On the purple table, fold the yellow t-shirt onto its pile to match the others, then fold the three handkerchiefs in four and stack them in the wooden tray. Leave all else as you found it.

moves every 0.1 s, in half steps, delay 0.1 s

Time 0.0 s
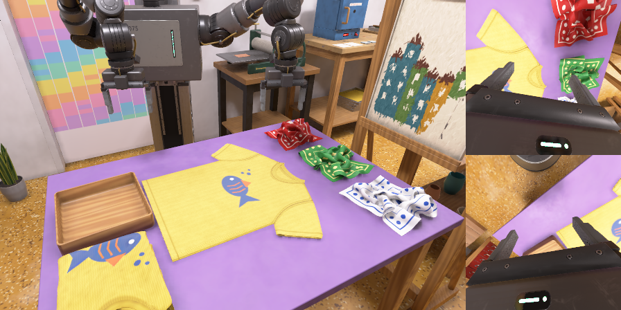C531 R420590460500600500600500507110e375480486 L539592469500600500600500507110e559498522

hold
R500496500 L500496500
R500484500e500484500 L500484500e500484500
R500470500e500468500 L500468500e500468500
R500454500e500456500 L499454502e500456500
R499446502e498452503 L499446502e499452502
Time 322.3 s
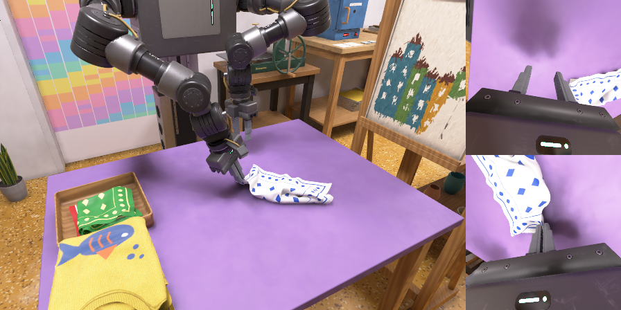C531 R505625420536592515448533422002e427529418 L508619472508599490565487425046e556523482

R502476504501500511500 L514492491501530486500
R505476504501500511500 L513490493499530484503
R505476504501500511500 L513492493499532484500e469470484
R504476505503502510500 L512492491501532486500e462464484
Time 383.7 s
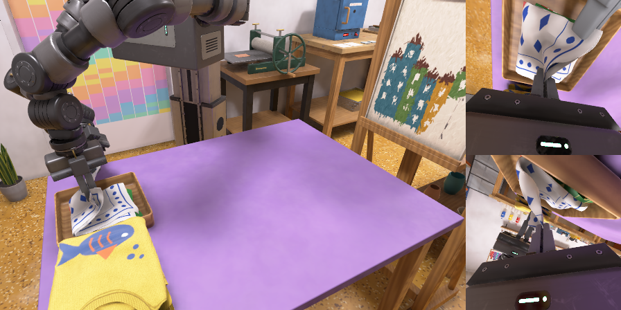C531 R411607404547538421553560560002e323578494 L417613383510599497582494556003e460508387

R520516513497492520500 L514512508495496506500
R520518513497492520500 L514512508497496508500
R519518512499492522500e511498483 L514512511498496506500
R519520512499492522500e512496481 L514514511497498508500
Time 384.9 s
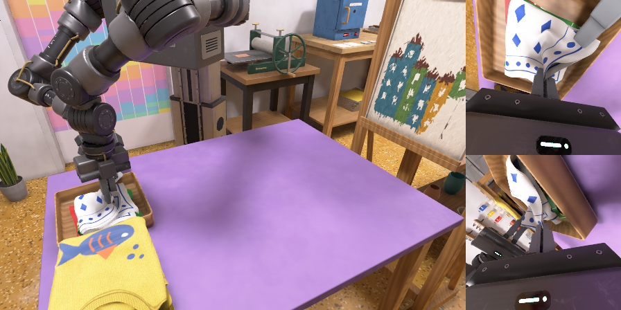C531 R420617409541550424521576562002e330579488 L424620389500600492579505560003e470512383

hold
hold
R500500503501500498516
hold
R500500503500498500500
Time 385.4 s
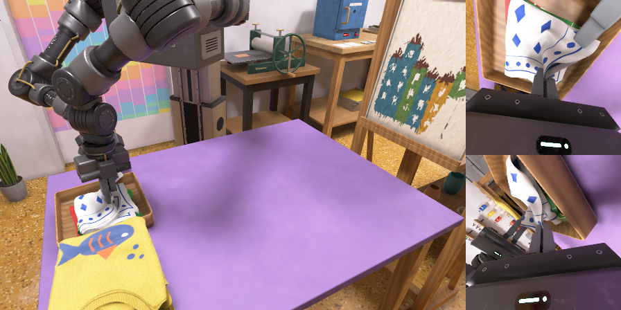C531 R421617409541551424521576562009e330580488 L424620389499600492579506560003e470512383

R498498499
hold
hold
hold
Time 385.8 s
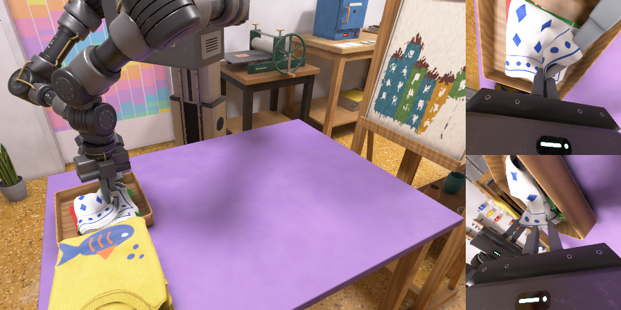C531 R421617409541551424521576562018e330579488 L424620388499600492579506560003e470512383

R498498503 L500500500499500502500
R497494508 L500500500498500503500
R494490511 L502502501496500505500
R492488514500502500500 L502502501497498508500
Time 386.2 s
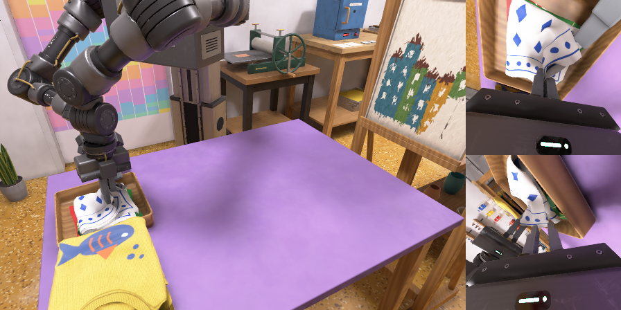C531 R420616410541551424521576562018e329579488 L424620388497599490579508560003e471512382

R488486519 L502502501495498509500
R490482523 L502502501494500511500
R487480523502500501500 L502504501493502512500
R489478521505500504503 L502504501492500514500
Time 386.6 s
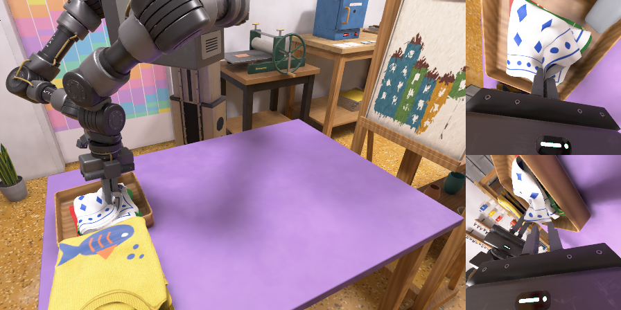C531 R418613414541551424521576562018e327578491 L424621389491599487579515560003e474513381

R490478520506500505500 L502504501492500517500
R490478520508500503500 L503502500492500517500
R490478520508500503500 L503502500491500515500
R490476520508500503505e481460475 L502502501491500515500e535520494
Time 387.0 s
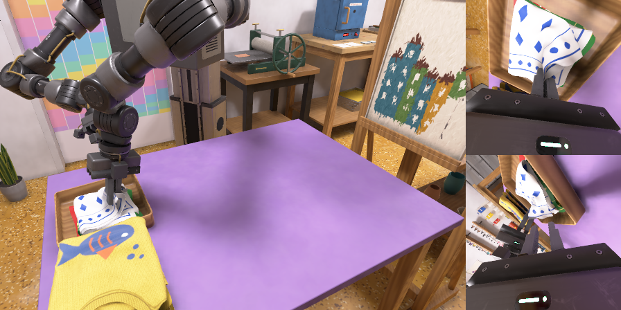C531 R415608418539555426519573565021e323574490 L424621389481596481576527559003e480515380

R490476520508500503500 L502502501492500517500
R491476518508500503500 L501502498492500517500
R493476520509500505500 L501502498492500517500
R494476518509500505503 L501502498491500515500
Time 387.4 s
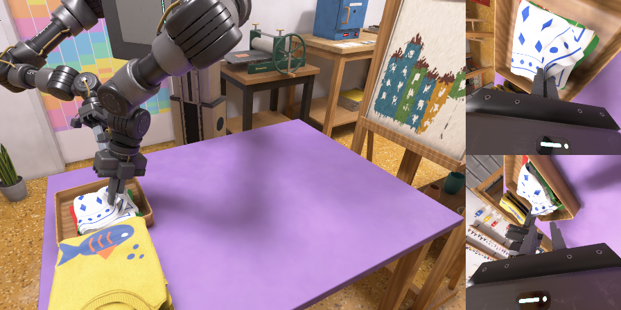C531 R413603422538560429518571569026e319566485 L424622389470592475573539557003e488519379

R493478515508500503500 L501500498492500514500
R493482512506500502500 L500500500493500512500
R494486508505500504500 L502500501495500509500
R496490505 L502500501495500506500
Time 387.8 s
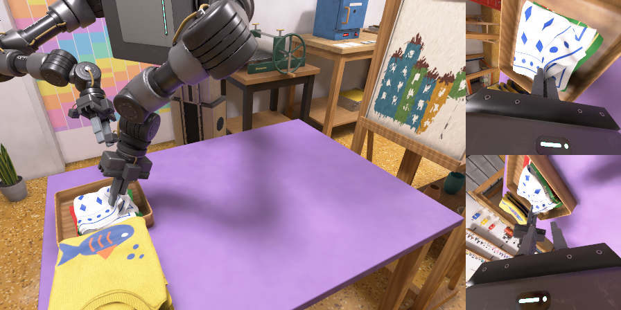C531 R412599425536564432516568572029e318555477 L425622388462588471569548555003e494523379

R499494504 L501500498
hold
hold
hold
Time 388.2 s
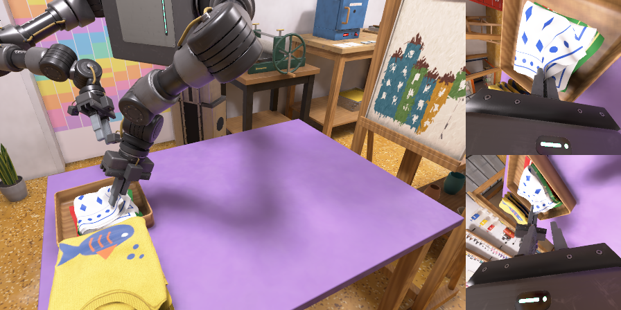C531 R411598426536564432515567572029e318550473 L425622388460587469568550554003e496525379

L500500500500500500512
hold
hold
hold
hold
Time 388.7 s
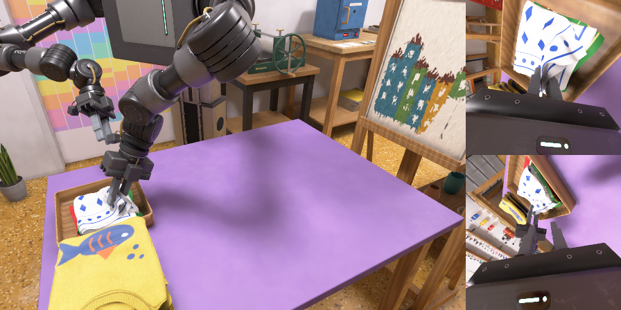C531 R411598426536565432515567572029e319550473 L425622388461587469568550554015e496525379

hold
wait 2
L503496502500500500504
L508494503500500500505
R500500500 L512492504
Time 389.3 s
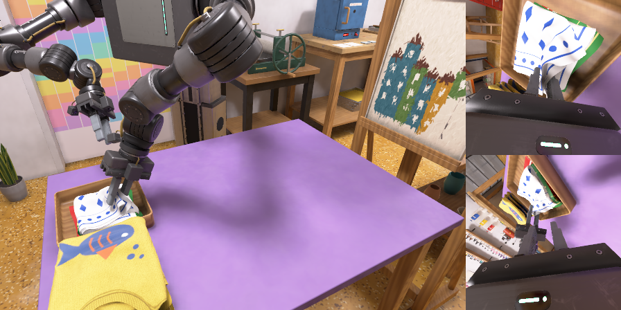C531 R411598426536565432515567572029e319550473 L425622389461587469568550554015e496524379

L516490505
L521488506e530504500
L524488508e541512499
L527486511e539510502
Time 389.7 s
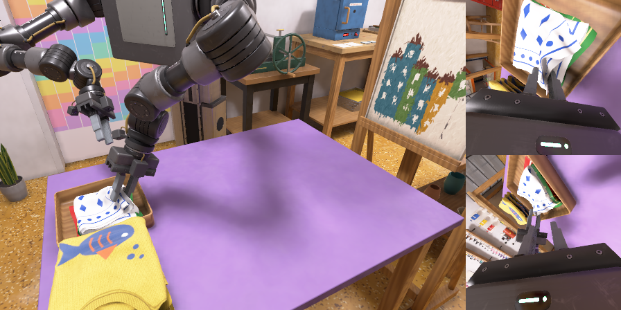C531 R411598426536565432515567572029e319550473 L429620390461587469568550554020e500524379

L525484509e527496501
L524482508e520486500
L523482510e517484501
L523480510
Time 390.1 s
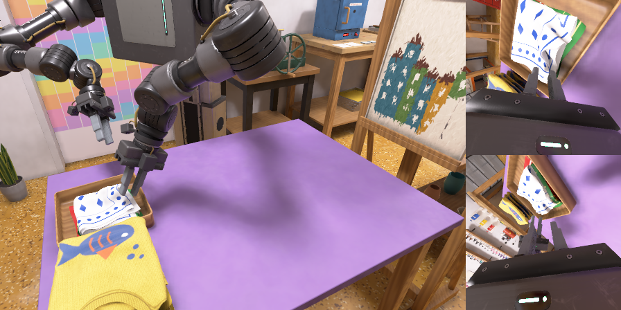C531 R411598426536565432515567572029e319550473 L434616392460586469568550554020e507524379

L521480509
L520478510501500498500
L521480511502500497505
L521478509504500495500
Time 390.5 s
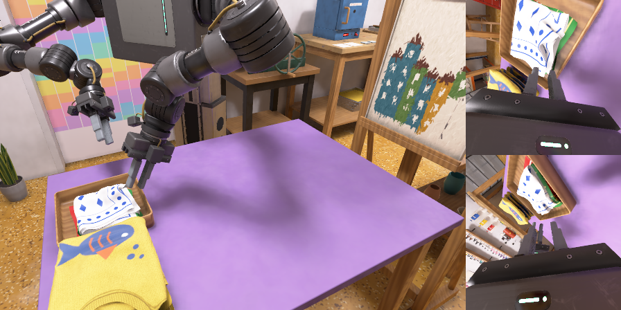C531 R412598426536565432515567572029e319550473 L439612394461587470568549554020e510520379

L520480510504500495508
L518478509502500494500
L520478510503500492503
L520478510503500492500
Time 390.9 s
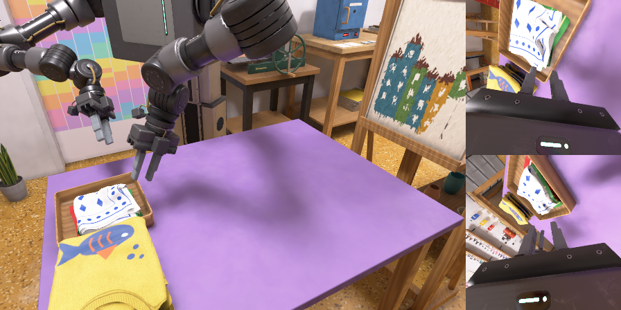C531 R411598426536565432515567572029e319550473 L443607396464589471570546555031e510515379

L520478510503500492503
L520478510503500492500
L518476509503500492503
L517476511505500494500
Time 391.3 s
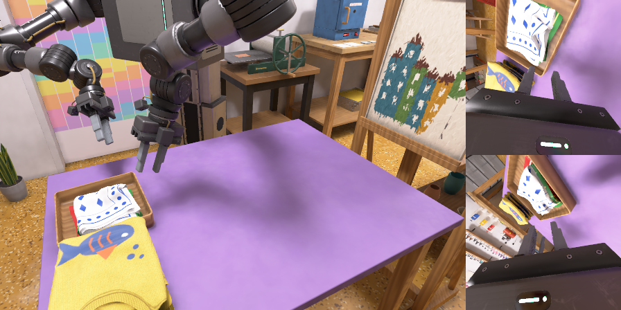C531 R411598426536565432515567572029e319550473 L447603398469591474572541556037e509508379

L517478511505500494500
L515480509502500494500
L512482507502500494503
L508486506e490474503
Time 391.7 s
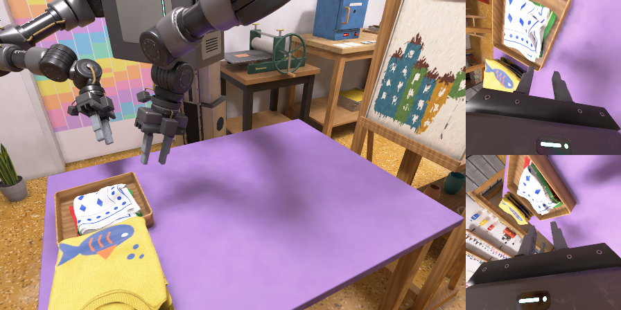C531 R411598426536565432515567572029e319550473 L450598400472593476574537557040e509502380

L506492505502500497500
L503496502
hold
hold
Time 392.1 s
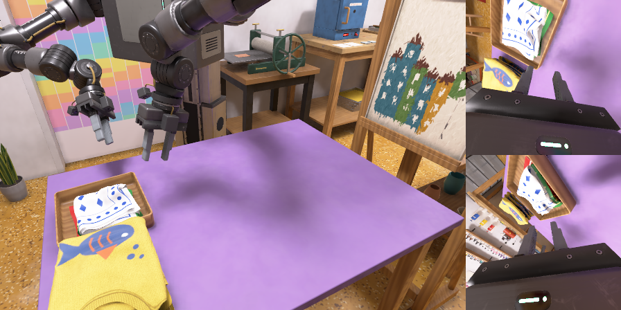C531 R411598426536565432515567572029e318550474 L451597401474594477574535557040e508498380

hold
R497498500502498501500 L497500500500496500500
R495494504502496504504 L493500500503490500496
R492492504502496504500 L486502499506484499500
R491492505502494507503 L483502499506480499493
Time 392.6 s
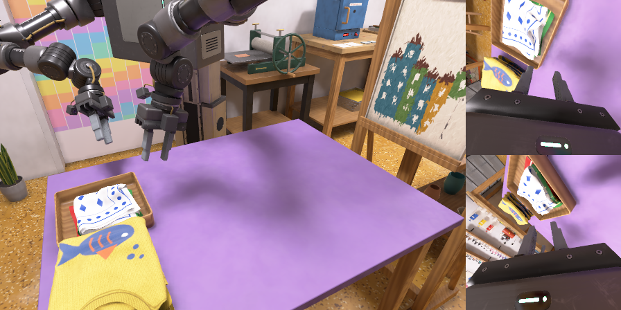C531 R411597426536565433514567573033e318548472 L451597400475594477572534560040e506498380

R487490507503492510500 L478502499506474499500
R484484508503490512500 L476504499507470498496
R484484508505490514500 L476506499508468499500
R482484507505490514505 L476506499508468499497
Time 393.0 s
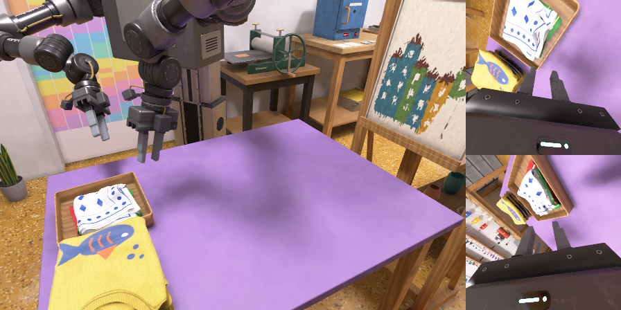C531 R408595427535569436506566575036e318539468 L446597400480595477561530573029e497496380

R482486507503490512500 L476508499508468499500
R481486508503488512503 L476508499508468499496
R481486508503490512500 L476508499508468499500e462496506
R481484505505490514503 L476510502508468499497
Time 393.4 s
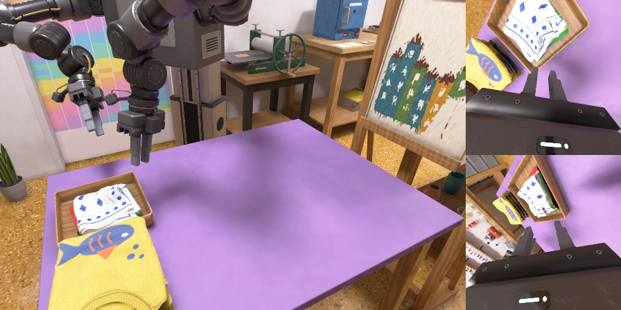C531 R404591429533574441492565576044e318525465 L441599400486597480540524589022e486495381

R482484507505490514500 L477510500508468499500
R481484505503490512503 L479510501508468499497
R481486505503490512500 L477510500508468499500
R481484505503490512504 L476512502508468499496
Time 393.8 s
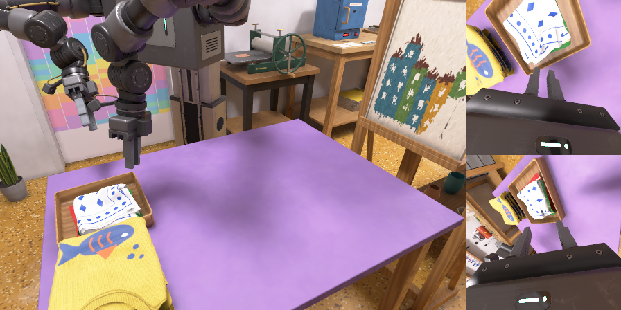C531 R400588430530578445481561577050e318517464 L436601400491598483518518597016e480496382

R481484505505490514500 L478512503510468500500
R481484505505490514504 L479512504510468500500
R482484504503490512500 L478510503508466499500
R479484504503488512504 L475512503508466499496
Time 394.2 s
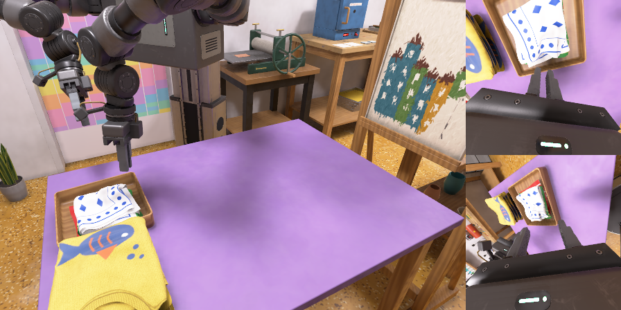C531 R396586431527582449471558577058e318510464 L432604400495599488498512599012e477498382

R479484504503488512500 L474514505508468499500
R478484503505490514504 L475516506508470499500e476514505
R478484503505490514500 L480518507508468499500
R480484503505490514505e500462507 L484520505508468499497
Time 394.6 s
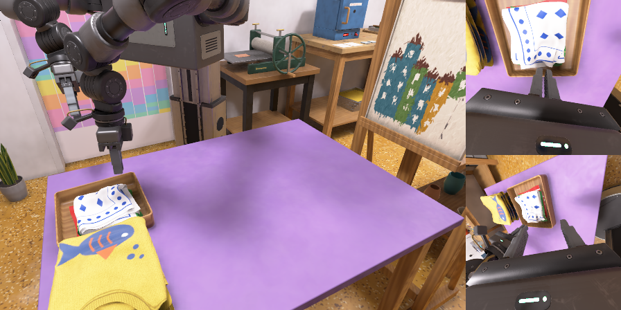C531 R392582432523585452460553575066e318504466 L426607401498600493475506597006e472502383

R479486504503488512500e501468508 L486522502508468499500
R479486501505488514506 L490524500508472499500
R477490500503488515500 L494528501506482499500
R481492498503488515503 L497530500
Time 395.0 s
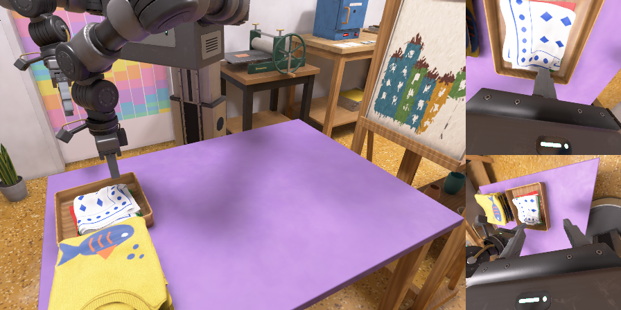C531 R388579433519588457449546573077e317497467 L424611402500600499454501589000e470506383

R487494500505488514500 L498526499
R492494501504492511500 L498520499
R494496501501496506500 L500512500
hold
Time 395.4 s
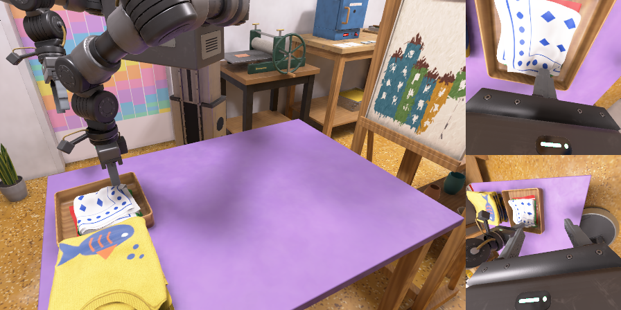C531 R385578432513591460440539570080e319493467 L423617402500600500451500587000e469511383

R500500500
hold
hold
L503502500
L503504500500498500500
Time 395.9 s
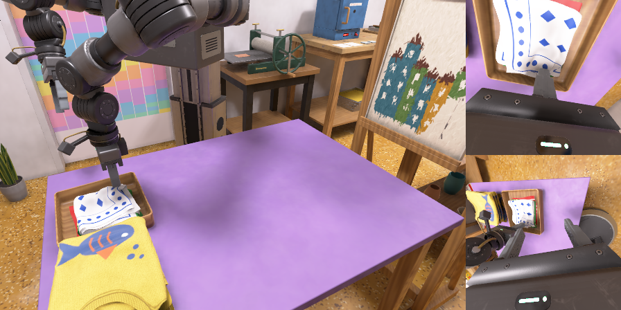C531 R384578432513591460439539569080e319493467 L423617401500600500451500587000e469512383

L501506498
L501508498
L502510497
L502510497
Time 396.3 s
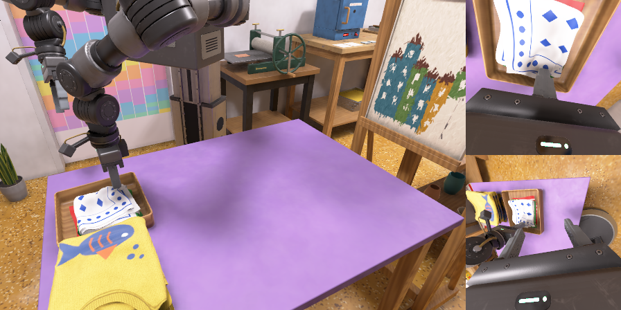C531 R384578432513591460439539569080e319493467 L423618401500600500451500587000e469512383

L502510497
L502510497
L501510496
L501508496
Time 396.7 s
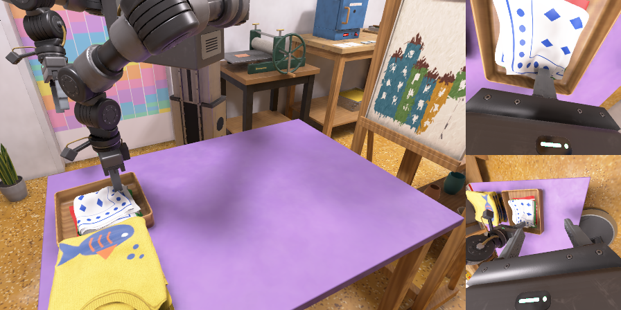C531 R384578432513591460439539569080e319493467 L424621400500600500451500587000e470514383

L502508494
L504510495
L504510495
L504510495
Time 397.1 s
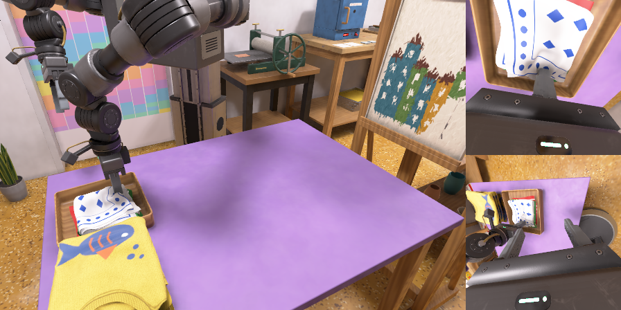C531 R384578432513591460439539569080e319493467 L424622399500600500451500587000e470516383

L504508495
L504508495
L502506494
L501506496
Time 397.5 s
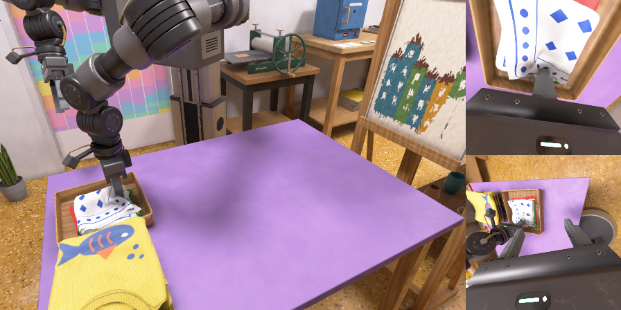C531 R384578432513591460439539569080e319493467 L425624398500600500451500587000e471517382

hold
hold
hold
L500500503
L499500504
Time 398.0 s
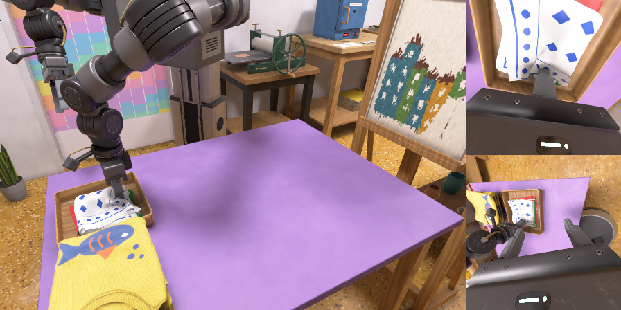C531 R384578432513591460439539569080e319493467 L425625398500600500451500587000e471518382

L497502508
L494502508
L494502511
L494502511
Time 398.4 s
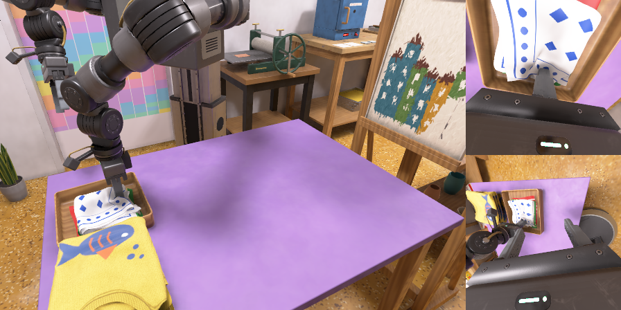C531 R384578432513591460439539569080e319493467 L424625399500600500451500587000e469518383

L495502509
L494500508
L494500508
L493500510
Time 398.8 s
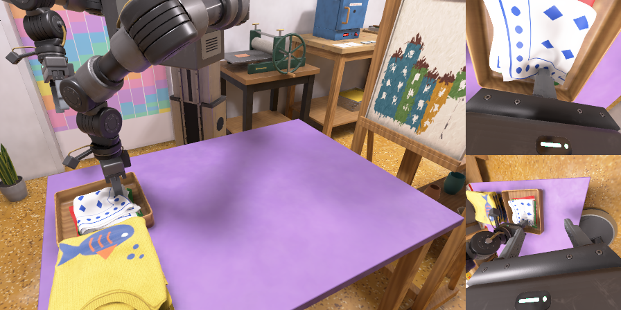C531 R384578432513591460439539569080e319493467 L423626401500600500451500587000e468518383

L494500511
L494500511
L493500510
L494500508
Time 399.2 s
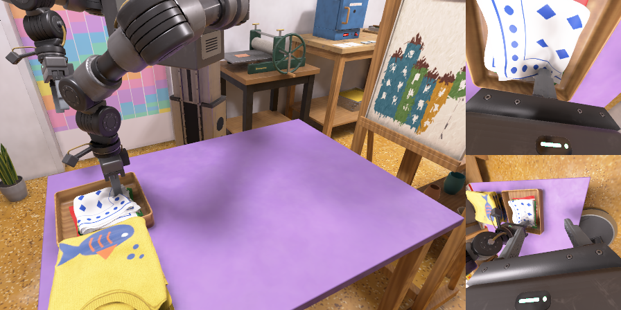C531 R384578432513591460439539569080e319493467 L422626403500600500451500587000e467519384

L495500506
L496500505
L498500503
hold
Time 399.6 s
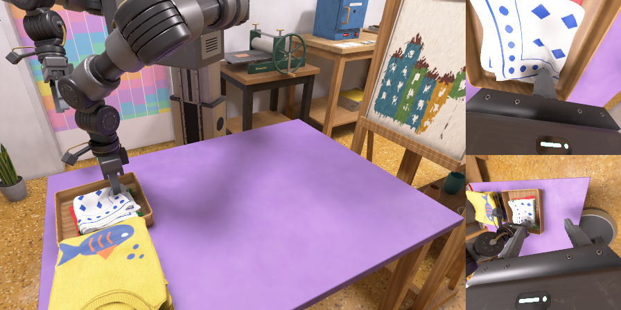C531 R384578432513591460439539569080e319493467 L421626404500600500451500587000e465519384

hold
hold
L500492500
L500482500
L500472500e501474498
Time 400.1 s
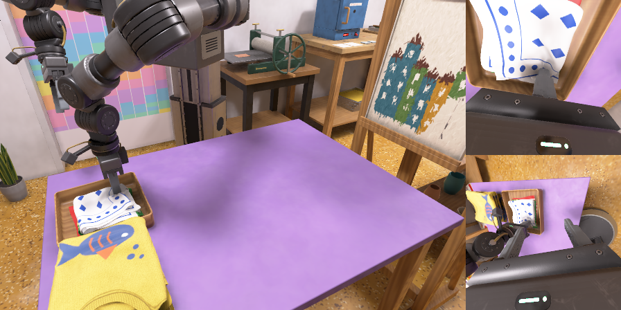C531 R384578432513591460439539569080e319493467 L421625404500600500451500587000e465519384

L502464501502500501506e507466498
L502454501
L506448502500502500510
L512444504
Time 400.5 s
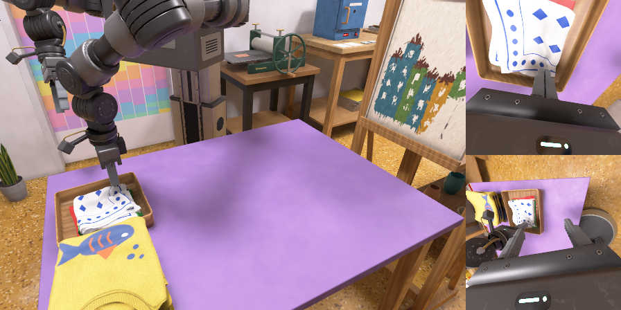C531 R384578432513591460439539569080e319493467 L421617404499600500451499587008e467513384

L520446507500500500505
L524446508
L531450509500500500507
L534452511
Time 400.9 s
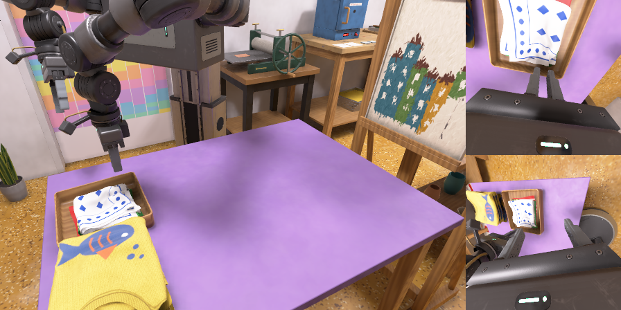C531 R384578432513591460439539569080e319493467 L425605406499600500451500587021e471504383

L534456511500500500509
L534458511
L536460512501500498510
L539462512e529464502
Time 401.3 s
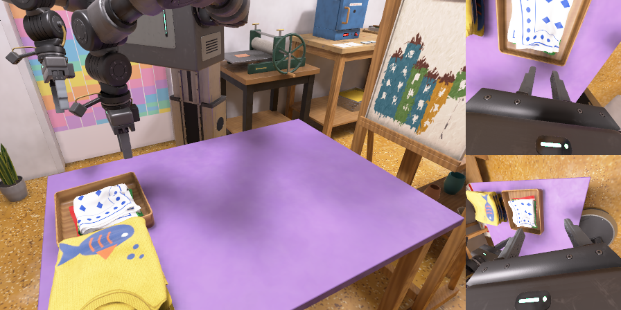C531 R384578432513591460439539569080e319493467 L432596408499600500451500587038e478496383

L543464513501500498509
L546466515
L546468515500500500507
L543472513
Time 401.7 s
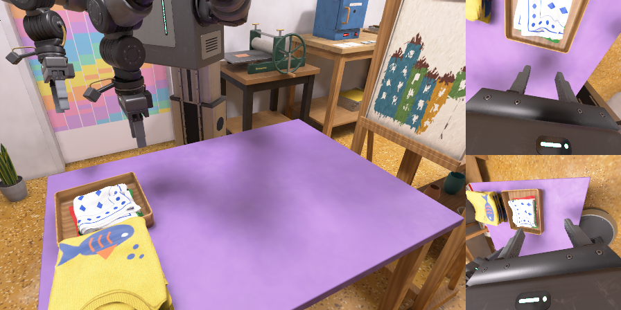C531 R384578432513591460439539569080e319493467 L441589411499600500451499587056e485489383

L537478511500500500503
L528486509
L521490506
L510496503
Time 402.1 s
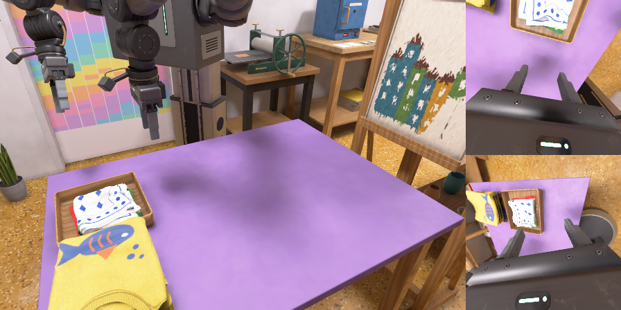C531 R384578432513591460439539569080e319493467 L448585413499600500451500587060e493486383

hold
hold
hold
hold
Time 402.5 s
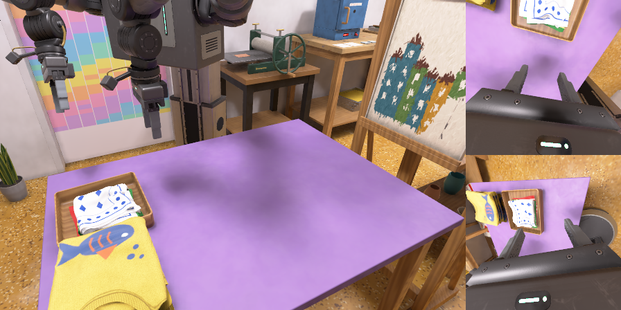C531 R384578432513591460439539569080e319493467 L449584413499600500451500587060e494485383

hold
hold
hold
hold
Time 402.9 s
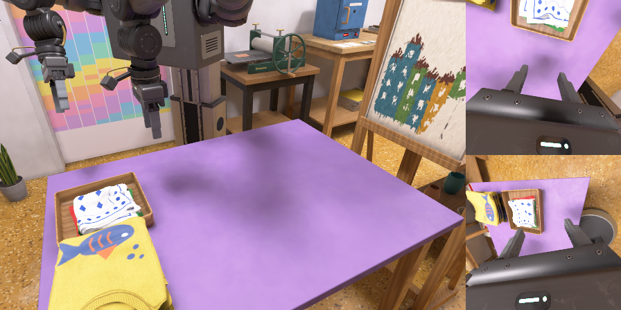C531 R384578432513591460439539569080e319493467 L449584413499600500451499587060e494485383

done
